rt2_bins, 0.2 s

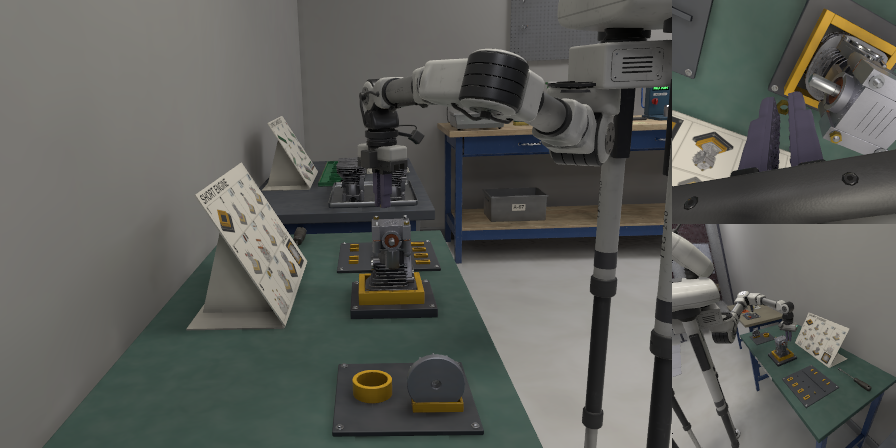R 629 -65 1019, 1 -1 -100, -61 79 -1, 9. Base. Camera 666 1247 1290, 5 -97 -23, -100 -4 -4

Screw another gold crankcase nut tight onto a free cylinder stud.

0 132 155 138 128 128 197 238 128 128 128
